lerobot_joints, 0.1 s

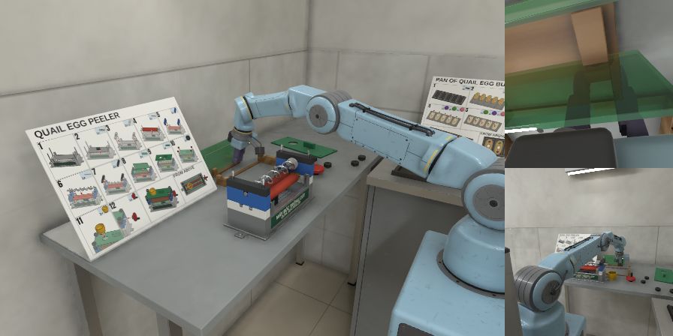R joints 14 73 -3 32 -12 72 -39, 810 -181 26, 26 0 -97, 3 -100 1, 19. Torso joints 585. Base. Camera 109 755 474, 52 -77 -38, -83 -56 0
{"j1.pos": 13.7, "j2.pos": 73.1, "j3.pos": -3.3, "j4.pos": 31.7, "j5.pos": -12.0, "j6.pos": 71.6, "j7.pos": -38.6, "grip.pos": 26, "t1.pos": 584.6, "forward.pos": 0.0, "left.pos": 0.0, "turn_left.pos": 0.0}

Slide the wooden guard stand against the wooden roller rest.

{"j1.pos": 13.8, "j2.pos": 68.8, "j3.pos": -3.1, "j4.pos": 36.6, "j5.pos": -11.7, "j6.pos": 70.7, "j7.pos": -38.7, "grip.pos": 0, "t1.pos": 584.8, "forward.pos": 0.0, "left.pos": 0.0, "turn_left.pos": 0.0}
